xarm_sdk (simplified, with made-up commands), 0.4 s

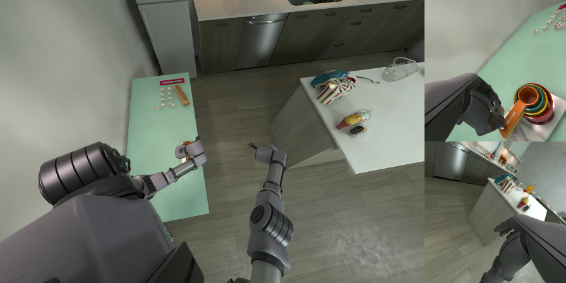R 617 89 207, 0 0 -100, 100 0 0, 96, tips 15 -12 123, 26 105 124, 5 106 125, -16 106 122, -40 102 103. L 225 409 128, 0 0 -100, 69 -72 0, 18, tips 15 -28 124, 22 -61 125, 5 -60 125, -12 -42 56, -28 -40 51. Base. Camera 195 48 1030, 24 33 -92, 81 -59 0
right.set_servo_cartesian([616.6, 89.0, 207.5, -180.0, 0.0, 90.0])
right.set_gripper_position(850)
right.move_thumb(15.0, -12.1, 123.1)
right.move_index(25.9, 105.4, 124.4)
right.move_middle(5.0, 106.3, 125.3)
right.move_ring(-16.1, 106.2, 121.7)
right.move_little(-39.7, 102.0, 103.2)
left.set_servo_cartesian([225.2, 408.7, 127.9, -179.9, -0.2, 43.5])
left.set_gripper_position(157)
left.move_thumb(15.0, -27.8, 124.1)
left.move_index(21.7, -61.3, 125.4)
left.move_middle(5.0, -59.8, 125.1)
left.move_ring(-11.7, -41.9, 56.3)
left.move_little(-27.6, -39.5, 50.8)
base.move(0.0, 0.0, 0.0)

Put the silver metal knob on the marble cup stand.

left.set_servo_cartesian([227.7, 387.3, 130.6, -179.8, -0.2, 43.5])
left.set_gripper_position(24)
left.move_thumb(16.9, -42.2, 119.6)
left.move_index(20.7, -53.2, 122.6)
left.move_middle(5.0, -52.9, 122.1)
left.move_ring(-11.4, -41.1, 56.9)
left.move_little(-27.4, -39.6, 50.7)
base.move(0.1, 0.0, 0.0)
